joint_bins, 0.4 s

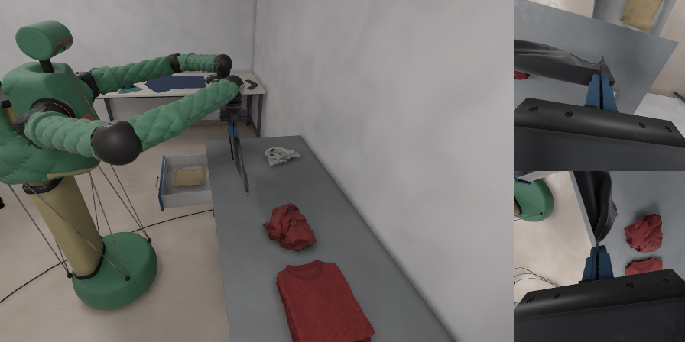R joints 111 49 -101 99 104 -92 139, 804 -276 1277, 1 0 -100, 100 0 1, 2. L joints 97 32 -81 95 96 -101 64, 806 67 1280, 0 0 -100, 0 100 0, 2. Torso joints 783. Base. Camera 655 -1284 1814, 21 78 -58, 97 -22 5

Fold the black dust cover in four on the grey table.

129 145 126 163 123 136 145 0 126 140 126 164 127 136 150 7 125 128 128 128
